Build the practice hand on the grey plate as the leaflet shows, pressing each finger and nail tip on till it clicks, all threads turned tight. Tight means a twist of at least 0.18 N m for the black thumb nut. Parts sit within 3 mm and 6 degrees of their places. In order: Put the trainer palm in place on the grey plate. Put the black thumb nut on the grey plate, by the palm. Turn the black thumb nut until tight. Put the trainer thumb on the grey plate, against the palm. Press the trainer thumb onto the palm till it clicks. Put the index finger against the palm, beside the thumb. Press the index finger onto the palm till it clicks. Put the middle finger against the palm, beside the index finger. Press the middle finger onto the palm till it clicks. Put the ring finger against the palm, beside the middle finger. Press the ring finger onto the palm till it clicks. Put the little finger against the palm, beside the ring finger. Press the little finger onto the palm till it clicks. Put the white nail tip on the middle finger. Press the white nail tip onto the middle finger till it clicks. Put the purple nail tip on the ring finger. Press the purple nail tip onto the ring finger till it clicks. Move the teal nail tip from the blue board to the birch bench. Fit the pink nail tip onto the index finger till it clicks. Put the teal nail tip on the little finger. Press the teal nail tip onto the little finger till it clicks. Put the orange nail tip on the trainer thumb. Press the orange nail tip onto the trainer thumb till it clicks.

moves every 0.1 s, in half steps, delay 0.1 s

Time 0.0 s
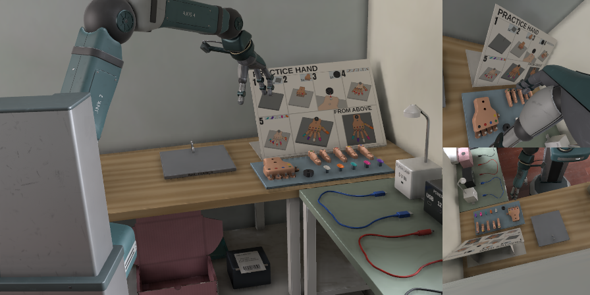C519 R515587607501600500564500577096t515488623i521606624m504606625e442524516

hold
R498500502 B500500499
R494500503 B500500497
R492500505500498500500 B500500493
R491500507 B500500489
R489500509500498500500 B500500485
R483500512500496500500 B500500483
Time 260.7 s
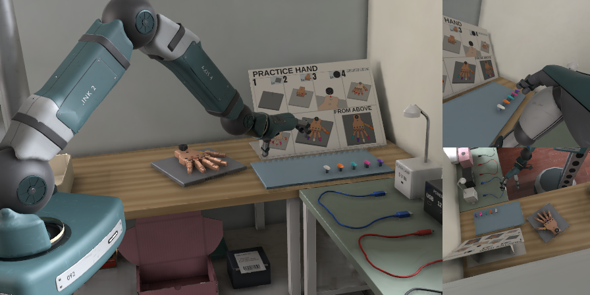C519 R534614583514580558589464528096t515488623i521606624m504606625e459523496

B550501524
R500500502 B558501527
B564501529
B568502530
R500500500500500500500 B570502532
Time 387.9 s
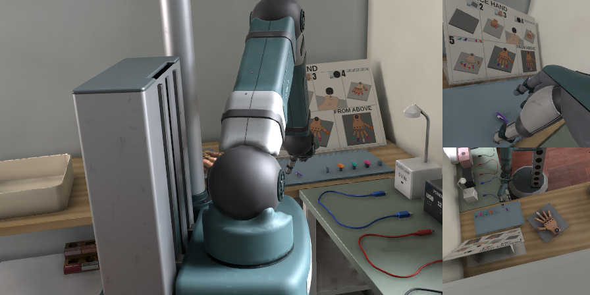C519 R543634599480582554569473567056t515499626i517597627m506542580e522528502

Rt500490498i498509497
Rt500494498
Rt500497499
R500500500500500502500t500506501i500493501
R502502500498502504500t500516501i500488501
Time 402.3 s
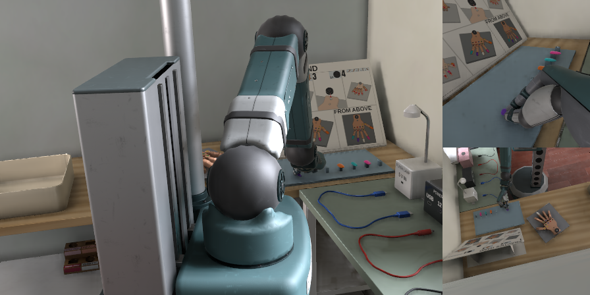C519 R545644606463565566590507543000t514539625i517550625m506544572e524538509

hold
hold
Rt501507498i500497499
hold
hold
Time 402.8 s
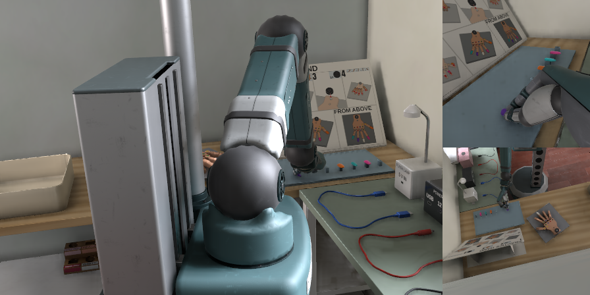C519 R545644606463565566590507543000t514540625i517550625m506544572e524538508

hold
R500500498t501506499
R500498498
R500496498
R500492498
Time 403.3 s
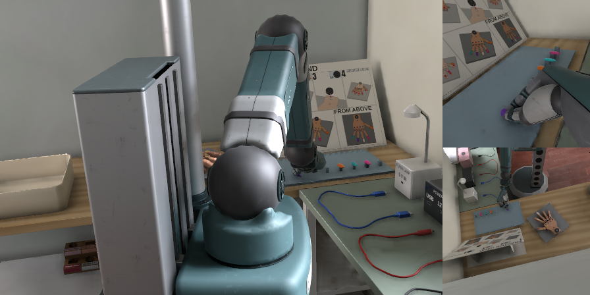C519 R545644605463565566590507543000t514539626i517550625m506544572e524537508

R502488498t501504499i500501500
R505488494m500500501
R507490489m500500502
R505494492
hold
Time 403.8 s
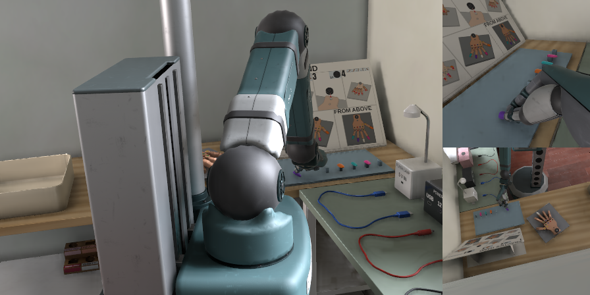C519 R546641604463565566590507543000t514539626i517550625m506544573e524535507

R502500500500500500500m500500501
hold
hold
Rt501503498
hold
Rt501503499i500501500
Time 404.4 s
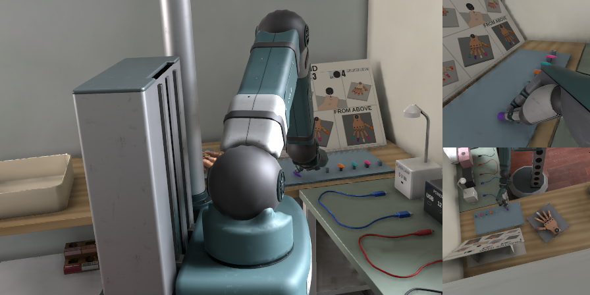C519 R546641604464565566590507543000t514539625i517550625m506544574e525535507

hold
hold
hold
hold
hold
hold
Ri500502500
hold
hold
hold
hold
hold
Rt501503499
hold
Rt500502499
hold
hold
hold
Rt501503499
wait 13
R498498500501496494500t500503499
R496498502501492488500t500501500i499504501
R494502505501492490500t500495500i499510501
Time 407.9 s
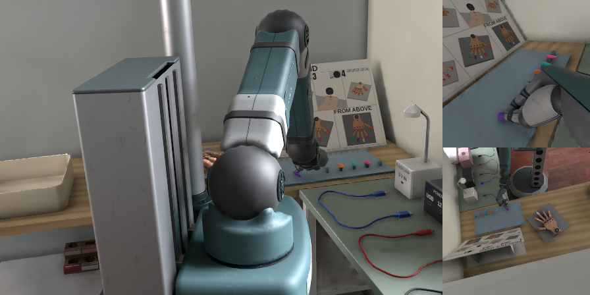C519 R546641604464566566590504544000t514539625i517550625m506544574e524535507

R495502508t500491500i498514501
R495502508i498515501
R495502508i499507499
R495504506
R497504506t501500499
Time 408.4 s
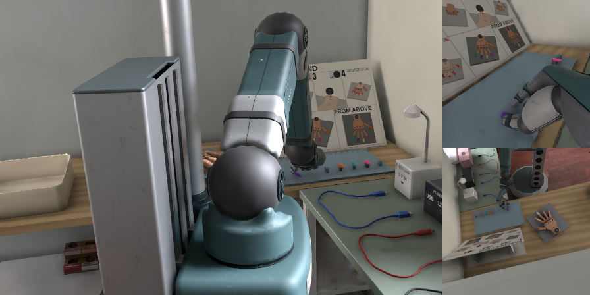C519 R544642606464567565588502547009t514530625i515564626m506544574e524537508

hold
hold
hold
hold
R498504502504500500500
R496508502508500499500
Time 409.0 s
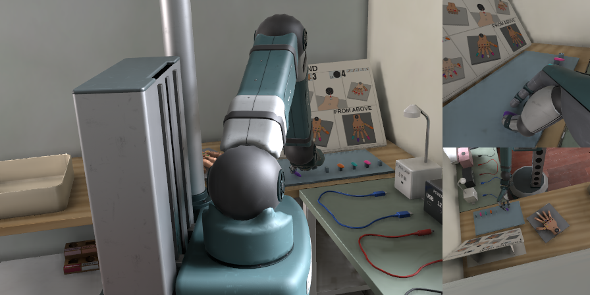C519 R544642607464566566588501547008t515530624i515563626m506544574e524537508

R496510502
R498508502t500501501
R498508502
R500506502
R500504502
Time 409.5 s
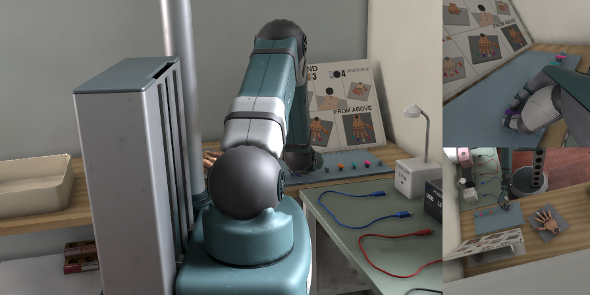C519 R543645607464564568588500547008t515531625i515563626m506544574e524540510

hold
hold
R500500500
R500498500
Rt499499499
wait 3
Rt500500501
hold
Rt500504501i500495500
Rt500506500
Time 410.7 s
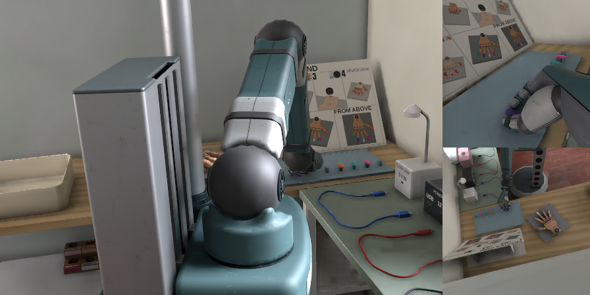C519 R543645608464564568588500547007t515531625i515562626m506544574e524540510

Rt500506500i501494500
Rt500506500i501494500
Rt500504498i501496498
Rt500504498i501495498m500500497
Rt500504498
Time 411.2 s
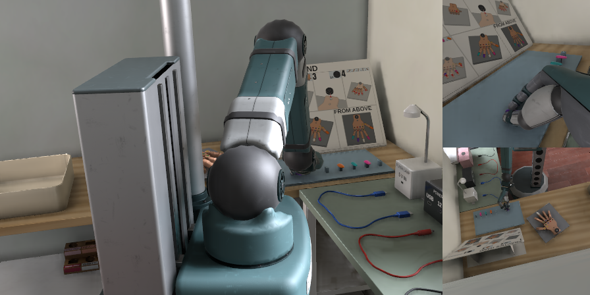C519 R543644608464564568588500547000t516536624i516557625m506544574e524540510

Rt500506499i501495499m500500497
Ri500494499m500500497
hold
hold
hold
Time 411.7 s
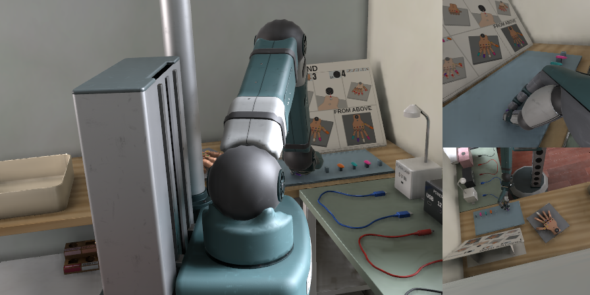C519 R543644608464564568588500547000t516537625i516555626m506544569e524540510

hold
hold
hold
hold
R498502498
R494502499500498500500
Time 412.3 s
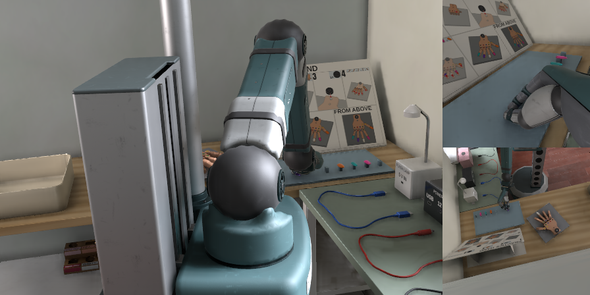C519 R543644608464564568588500547000t516539624i516554625m506544569e524540510

R490502497
R488504497500498500500
R484504495500498500500i501496499m500500499
R480506496
R477506494498496500500
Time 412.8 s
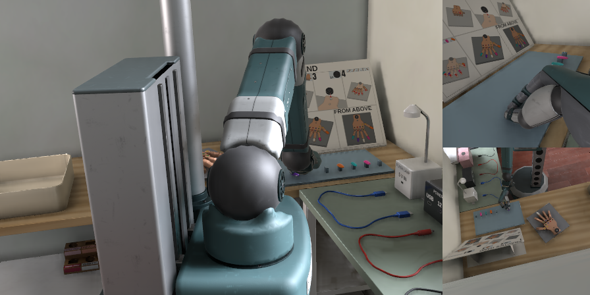C519 R541644607464564568588499548000t516540624i517553625m506544569e523539510

R482506496i500497499
hold
hold
R500500500500500500500
hold
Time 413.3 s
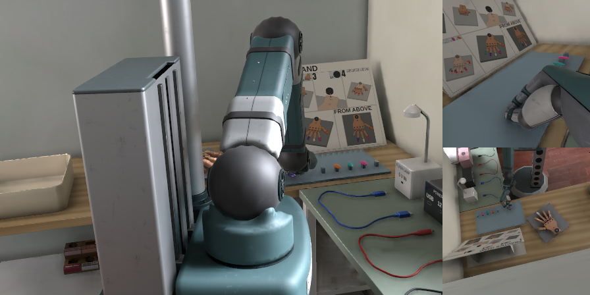C519 R539643606463564567587499549000t516540624i517553625m506544568e522538509

hold
Rt500502499
hold
hold
hold
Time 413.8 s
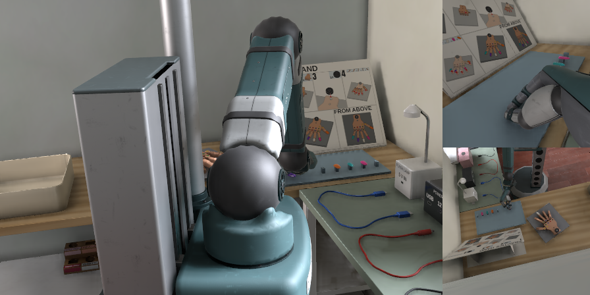C519 R539643606463564567587499549000t516540624i517553625m506544568e522538509

R500498500
R500494500t499501500i500498499
R500492500m500500501
R502488496t500501500i500499500
R505486490500500498500m500500502
R512484481500502498500
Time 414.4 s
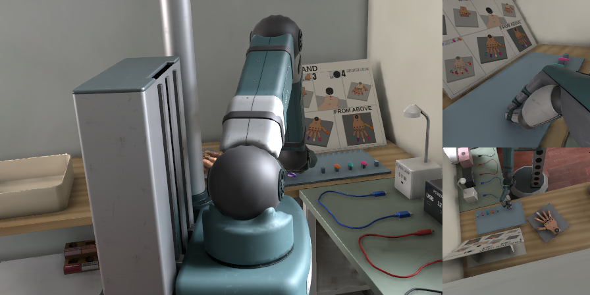C519 R539642606463564567587499549000t515540624i516553625m506544569e522536508

R516486475500502498500
R519488468498502496500
R519490466498502496500
R514492477
R505498492500500498500m500500501
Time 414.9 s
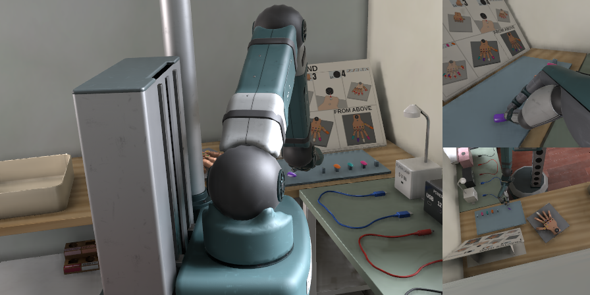C519 R544639599466566567588497547000t515540624i516553626m506544570e524531505

hold
R500500500500500500500
B499500500
B490500502
B475500505
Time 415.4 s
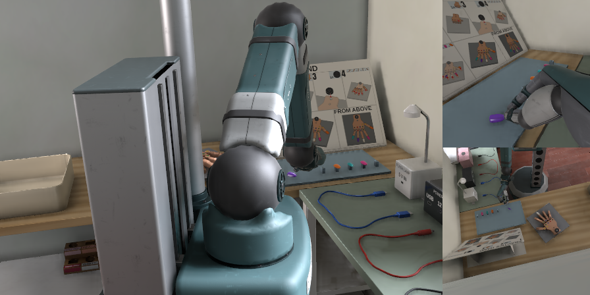C519 R544638598466566567588497547000t515540624i516553626m506544571e522531505

R496500500 B460500508
B451500510
B451499510
B461500509
B478500505
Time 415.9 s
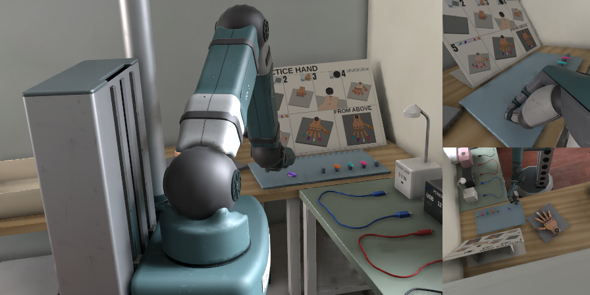C519 R517639602464566566586496550000t515540624i516553626m506544571e499532508

B487500500
B482500496
B466500492
B454500491
B450500490
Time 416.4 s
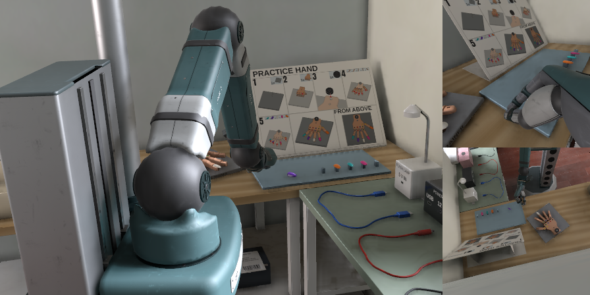C519 R507639603465566566587497549000t515540624i516553626m506544571e486532509

B455500490
B468500492
hold
hold
hold
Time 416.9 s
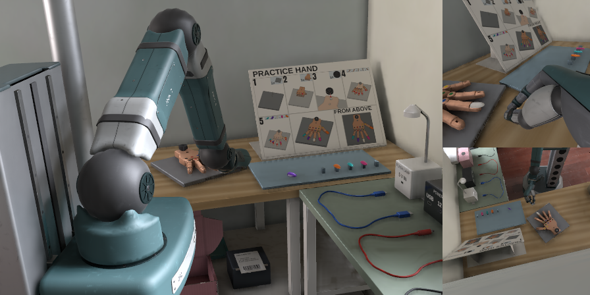C519 R494639603467566567588496547000t515540624i516553626m506544571e474532509

hold
hold
hold
R502500500
R512498501495498494500
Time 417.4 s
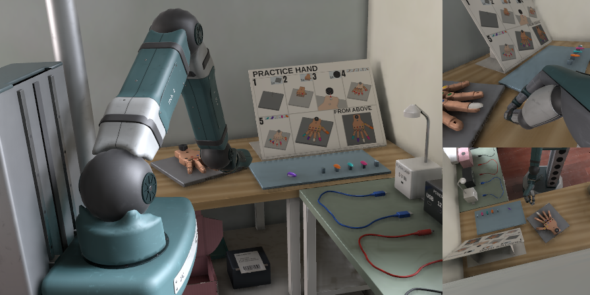C519 R495639603467566567588497547000t515540624i516553626m506544571e474532509

R526496502489496489500
R546494502482492481500
R560492503476490476500
R569488504474486474500
R573488504472486474500
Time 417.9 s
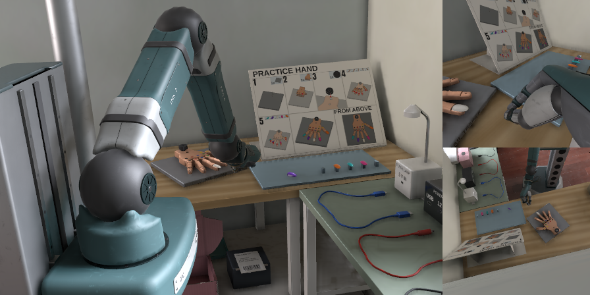C519 R505638603473579555584491553000t515540624i516553626m506544571e478530507

R573490504472484474500
R575494504472482476500
R575498506472480476500
R577502505470480479500
R579506503470480481500
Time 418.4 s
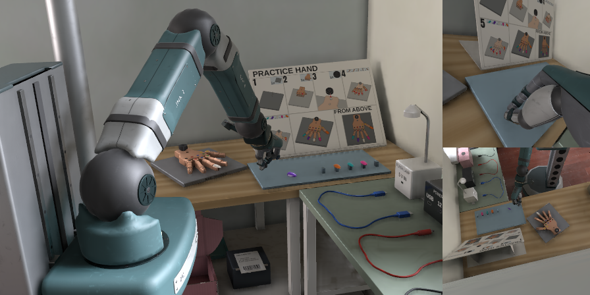C519 R523637604485594530572490568000t515540624i516553626m506544571e485534507

R579506503472478482500
R573506504475478484500
R565506504477480486500
R550504502483484489500
R536502501487490493500
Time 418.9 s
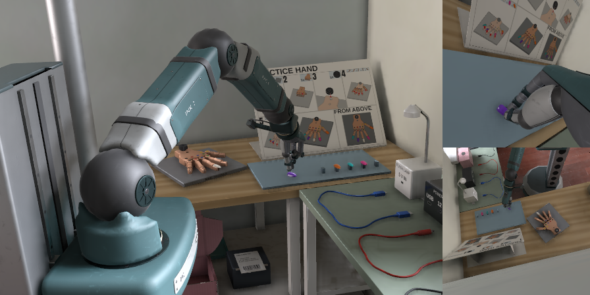C519 R542639604496600505557498582000t515540624i516553626m506544571e492545509

R518500500494494497500
hold
hold
hold
hold
hold
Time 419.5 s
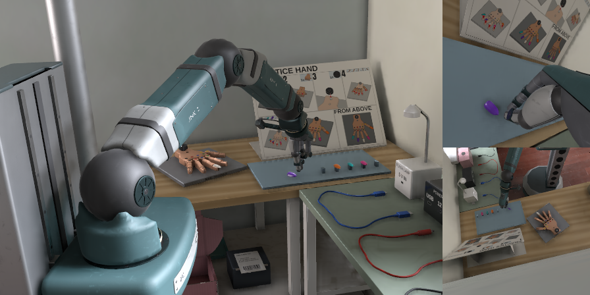C519 R545639604498600501554500584000t515540624i516553626m506544571e493547510

R500500500
R500500502
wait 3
R490502501502504502500
R480504504505506506500
R476504506
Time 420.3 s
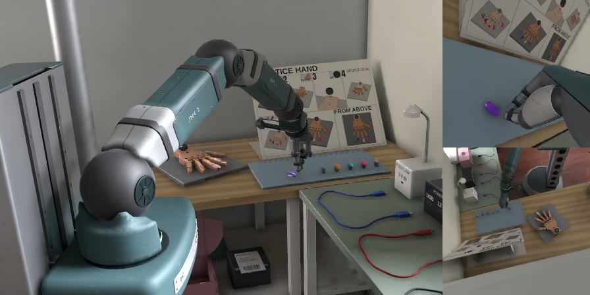C519 R544640605497600502556500583000t515540624i516553626m506544571e493547510

R481506508502502502500
R487508507
R490508505
R496506502500500500500
R498506500
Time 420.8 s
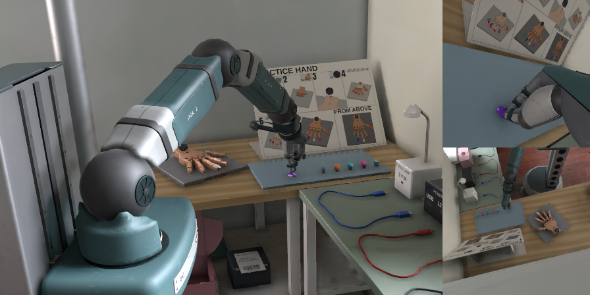C519 R540642607495600504556500583000t515540624i516553626m506544571e492547511

R500504500
R500502500
R502502502
R502502502
R502502502
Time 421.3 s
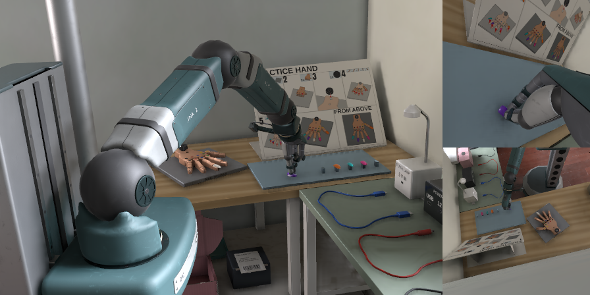C519 R540642607495600504556500583000t515540624i516553626m506544571e492548511

R502502502
hold
hold
R500500500
hold
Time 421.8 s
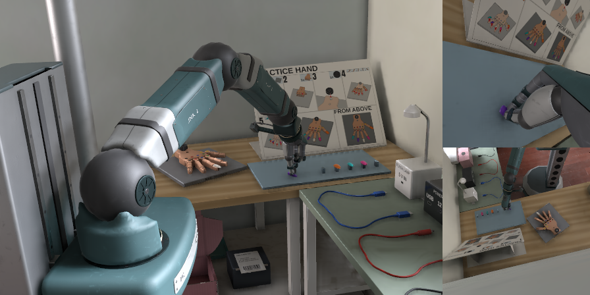C519 R541643607495600504556500583000t515540624i516553626m506544571e492549512

hold
hold
hold
R500500500
R500502500
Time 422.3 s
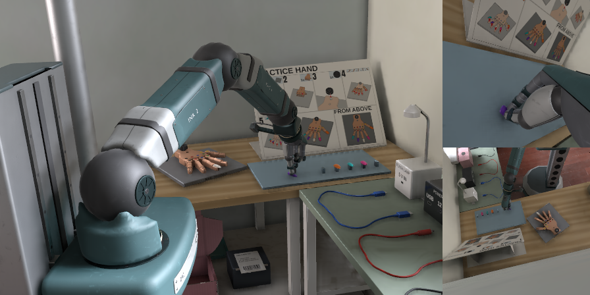C519 R541643607495600504556500583000t515540624i516553626m506544571e492549512

hold
hold
R500498500
R500496500
R498492500
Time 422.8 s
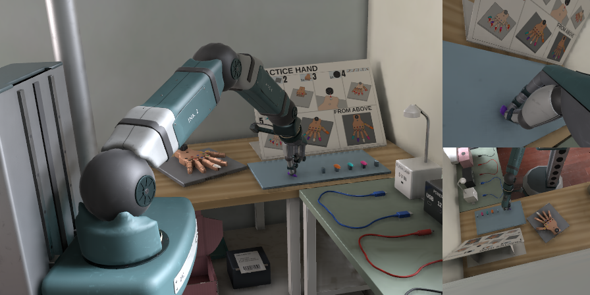C519 R541643607495600504556500583000t515540624i516553626m506544571e492549512

R498490500
hold
hold
hold
R498498500t500501500i500500499
R496498500t500496500i500505500m500500501
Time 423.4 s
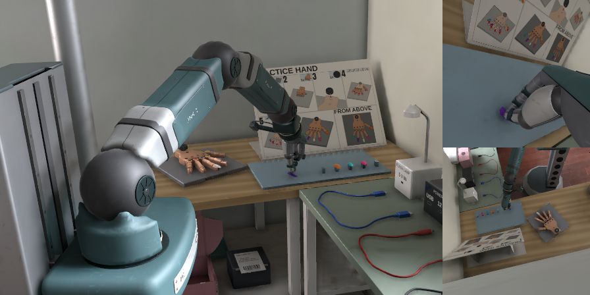C519 R540642607495600504556500583000t515540624i516553626m506544571e492548511

R494498501500500500500t500491500i499510500m500500503
R492500503t500490500i499511500m500500502
R492500503t500492500m500500502
R494502503500500500500
R496502502
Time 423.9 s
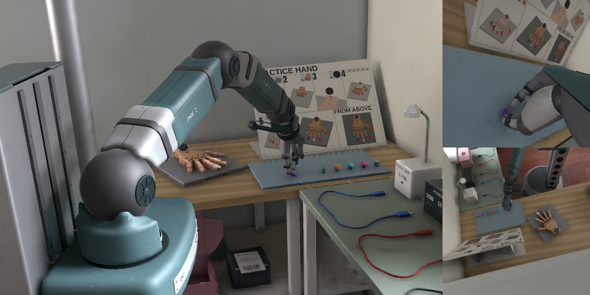C519 R539642608494600504556500583009t515530624i516564625m506544574e491548512

hold
hold
hold
R498504500
R498508500502498498500
R498510500
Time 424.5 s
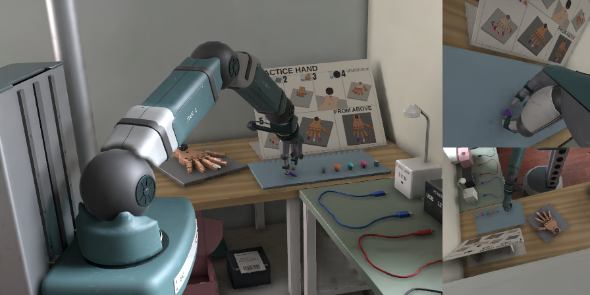C519 R538642608494600504556500583010t515529624i516564625m506544574e491548512

R498508500
R498506500
R500504500
hold
hold
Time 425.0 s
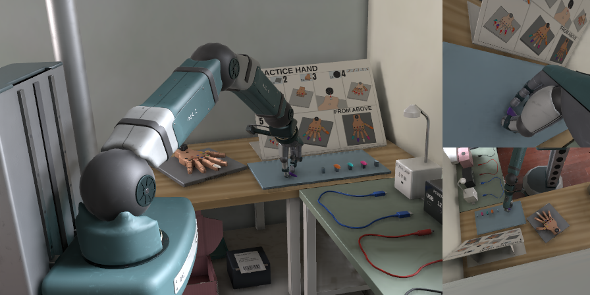C519 R538644608495600505555499583010t515529624i516564625m506544574e491549512

hold
R500500498t500505500i500497500
R502500498
Ri500497500
Rt500504500i500496500
hold
Rt500501500i500498500
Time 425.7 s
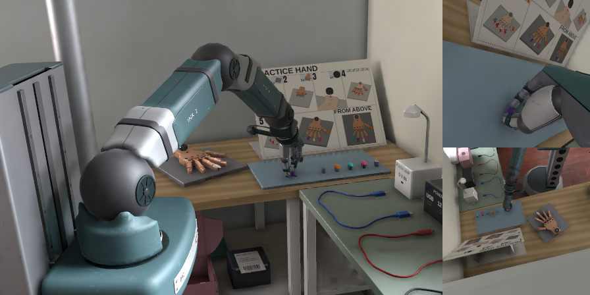C519 R538644608495600505555499583003t516534624i516561625m506544574e491549512

Rt500501499m500500499
Rm500500498
Rt500503499i501497499m500500497
hold
Ri500497499
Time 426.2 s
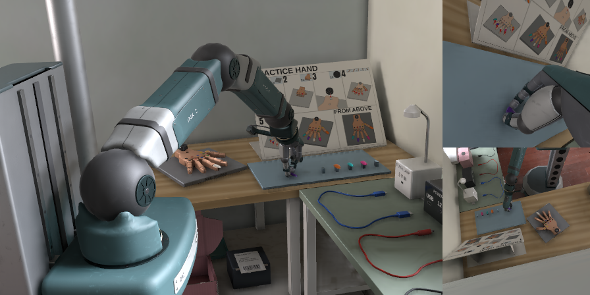C519 R538644608495600505555499583003t515534624i516560625m506544572e491549512

Rm500500499
hold
Ri500498500
hold
hold
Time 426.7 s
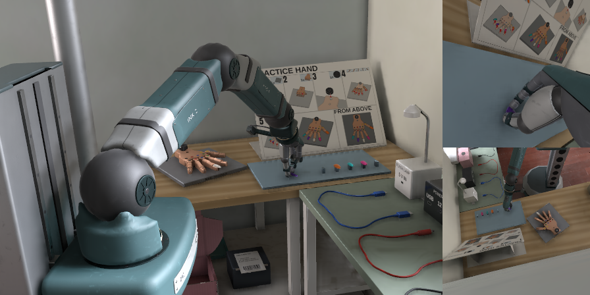C519 R538644608495600505555499583003t515534624i516560625m506544571e491549512

hold
R500498500
R500496500
R500494500
R500494498
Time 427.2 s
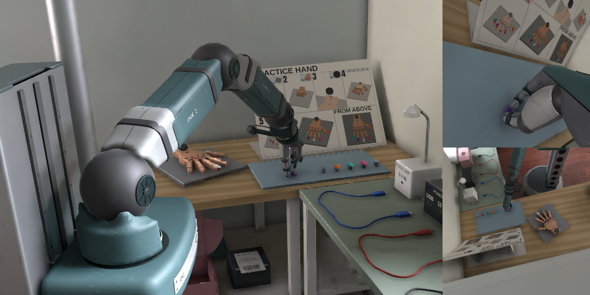C519 R538644608495600505555499583001t516536624i516558625m506544571e491549512

R500494498
hold
Rt499502501i500496500m500499504
hold
R500500500t500502501i501496500m500500503
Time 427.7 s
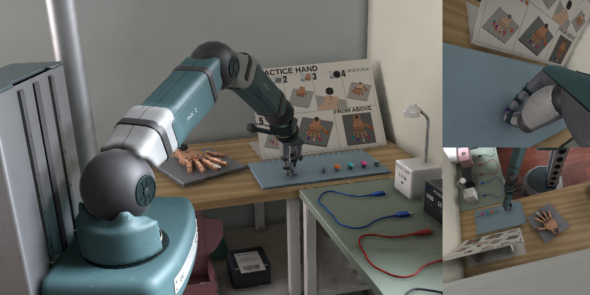C519 R538643608495600505555499583000t515537624i516556625m506543573e491548512

Rt500504500i500495500
Rt500505500
R502496500t500503499i500498499m500500499
R504490498m500500498
R508484495t501504499i501496499m500500497
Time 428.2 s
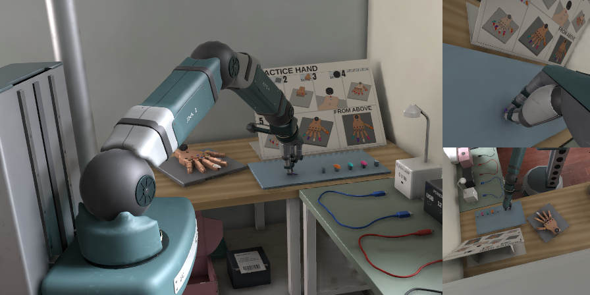C519 R539642608495600505555499583000t515540625i516552626m506544574e491548512

R513482491498500498500t500504499m500500497
R519484488
R523488486
R517494488
R507496493500500500500
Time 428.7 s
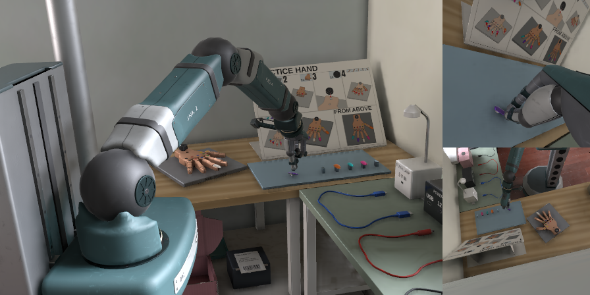C519 R543639606496600504556499583000t515540624i517552626m506544571e492546510

hold
R500500500500500500500m500500499
hold
Rt500501500i499501500
Rt500487502i499512502m500500501
Rt499467503i498533503m500500503
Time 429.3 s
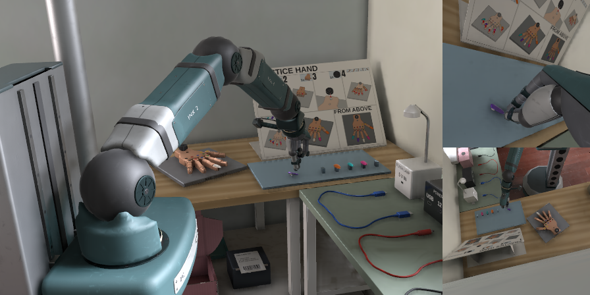C519 R543639605497600503556499583000t515538625i516555626m506544570e492546510

Rt501460501i499546499m500500504
Rt502468498m500500502
Rt501476496m500500502
Rt500485496i501511497m500500501
Ri500507498
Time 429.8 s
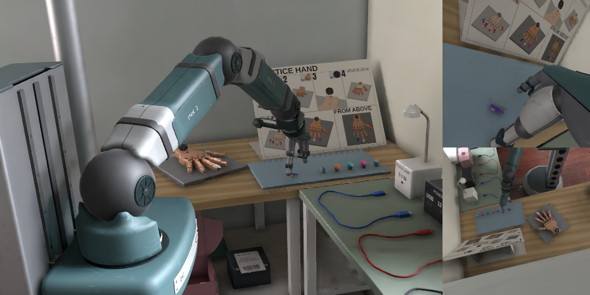C519 R543639605497600503556499583066t516492624i515601625m506543574e492546510

hold
hold
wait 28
Rt500512502i500494502
Rt500516500i500489502
Rt500516497i500488501
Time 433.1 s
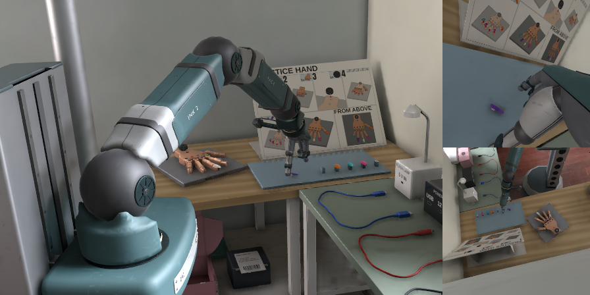C519 R543639605497600503556499583059t515498624i515600626m506544574e492546510

Rt500512491i500489497
Rt501512484i500490492
Rt501510486i501487482
Rt501511491i501489485
Rt500511497i501490491
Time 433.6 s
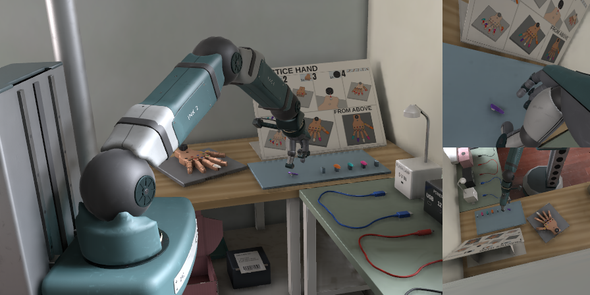C519 R543639605497600503556499583029t517517608i516578610m506544574e492546510

Rt500506499i501490498
Ri501495500
Ri501495500
Ri500496500
Rt500501500
